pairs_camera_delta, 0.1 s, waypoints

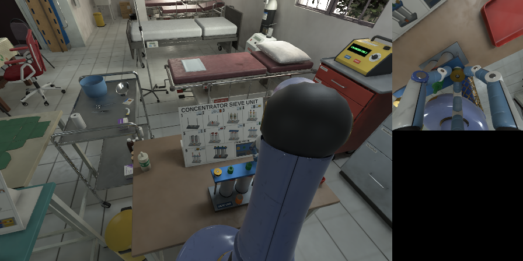R 251 122 695, 0 73 68, 67 51 -54, 26, tips 0 -22 146, 18 11 146, -18 10 146. Base. Camera 761, 0 -73 -69

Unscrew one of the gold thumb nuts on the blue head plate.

position x=+0 y=+0 z=+0 rotation rx=+0.0 ry=-30.6 rz=-28.9 grip=-17 thumb thumb_x=+0 thumb_y=+11 thumb_z=-5 index index_x=-13 index_y=-9 index_z=-7 middle middle_x=+14 middle_y=-7 middle_z=-7 | base forward=+1 left=+0 turn_left=+0.1
